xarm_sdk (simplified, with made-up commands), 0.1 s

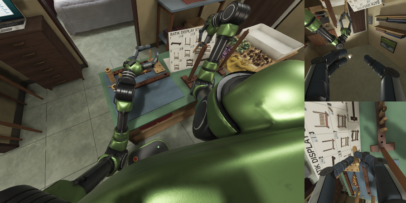R 548 -601 279, 28 -7 -96, -95 12 -29, 3, tips 0 -11 144, 12 6 146, -12 13 147. L 492 -222 362, 24 -94 23, 91 30 27, 39, tips 0 29 145, 12 -28 146, -12 -27 146. Base. Head -26 61. Camera 92 -31 673, 43 -21 -88, -43 -90 0
right.set_servo_cartesian([548.0, -601.1, 278.7, -163.1, -1.8, -97.8])
right.set_gripper_position(23)
right.move_thumb(0.0, -11.0, 144.3)
right.move_index(11.5, 5.8, 145.5)
right.move_middle(-11.5, 13.1, 146.6)
left.set_servo_cartesian([492.1, -222.1, 361.6, 49.3, 69.2, -24.3])
left.set_gripper_position(266)
left.move_thumb(0.0, 29.0, 145.1)
left.move_index(11.5, -27.9, 146.4)
left.move_middle(-11.5, -27.3, 146.2)
base.move(0.0, 0.0, 0.0)
head.move(-25.7, 61.1)

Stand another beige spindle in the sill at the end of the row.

right.set_servo_cartesian([493.6, -615.6, 222.0, -175.5, 2.6, -103.9])
right.set_gripper_position(0)
right.move_thumb(0.0, -0.9, 140.3)
right.move_index(11.5, 1.8, 143.7)
right.move_middle(-11.5, -0.6, 140.8)
left.set_servo_cartesian([492.2, -221.9, 361.6, 49.2, 69.2, -24.4])
left.set_gripper_position(268)
left.move_thumb(0.0, 29.3, 145.0)
left.move_index(11.5, -27.5, 146.3)
left.move_middle(-11.5, -27.4, 146.1)
base.move(0.0, 0.1, 0.0)
head.move(-25.6, 61.1)
